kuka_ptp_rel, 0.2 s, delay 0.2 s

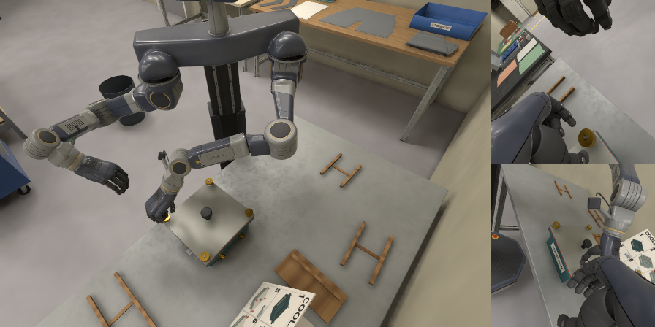R joints 107 70 -69 95 110 -109 -80, 267 -435 242, 0 -1 -100, 26 97 -1, 40, tips 15 19 124, 21 74 126, 4 74 125, -13 75 122, -28 76 109. L joints -25 81 -95 66 64 -49 33, 366 -304 150, 0 0 -100, -40 92 0, 24, tips 15 -19 125, 15 -74 126, 6 -44 74, -10 -40 66, -22 -39 60. Torso joints 674. Base. Camera 857 -85 916, -64 10 -76, 22 97 -5

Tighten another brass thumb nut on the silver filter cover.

R: GRIP(39.8)
L: PTP_REL {A1 -0.02, A2 -0.57, A3 -0.20, A4 -0.10, A5 -0.56, A6 0.39, A7 0.20}
L: GRIP(24.1)
